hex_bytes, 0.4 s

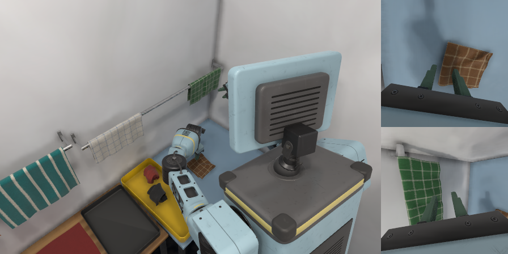R 184 732 1008, -45 60 66, 58 76 -30, 33. L 44 1046 848, 5 99 9, 66 3 -75, 37. Base. Camera 1099, 2 70 72, 100 -2 0

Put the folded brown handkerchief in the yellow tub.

9835B97C4719A168FCB3B8087C98337AB80B7DFA96800800800
